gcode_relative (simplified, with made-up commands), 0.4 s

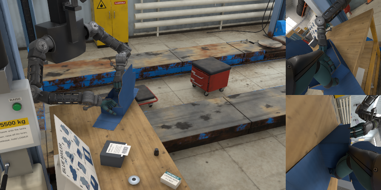R 591 -143 841, 70 21 -68, -31 95 -3, 0, tips 15 38 124, 21 49 125, 4 51 125, -12 51 121. L 461 59 884, 13 5 -99, -34 94 0, 29, tips 15 -25 124, 21 -69 125, 4 -68 125, -12 -67 122. Base. Camera 1614 -1296 1879, -49 71 -51, 82 57 1

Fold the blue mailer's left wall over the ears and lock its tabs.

T2 G91 G1 X-6.4 Y16.9 Z32.1 A-1.8 B3.6 C0.9 S43.6
T2 M100 (thumb) 0.0 5.8 -0.1
T2 M100 (index) 0.0 -6.6 0.0
T2 M100 (middle) 0.1 -5.4 -0.1
T2 M100 (ring) 0.1 -6.2 0.0
